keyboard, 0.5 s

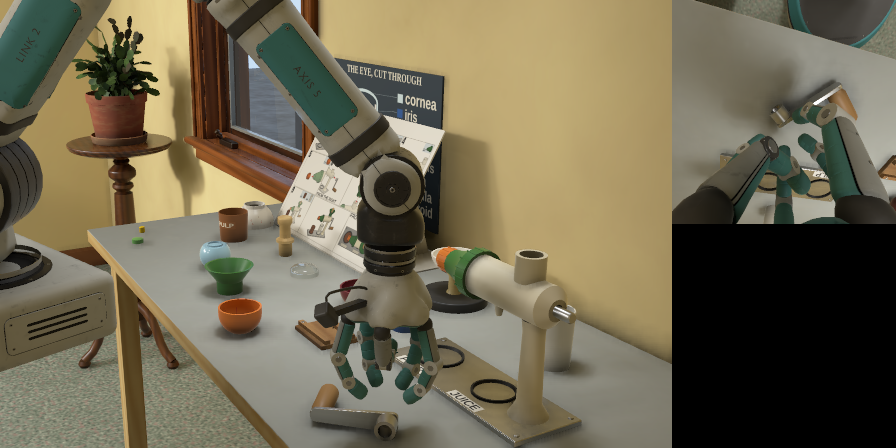R 61 468 905, -1 100 0, 20 0 98, 38, tips 0 28 100, 29 -10 147, 15 22 146, -16 22 146, -29 -10 147. Base. Camera 532, 0 28 96, 100 0 0

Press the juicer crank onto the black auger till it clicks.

> f40 x1
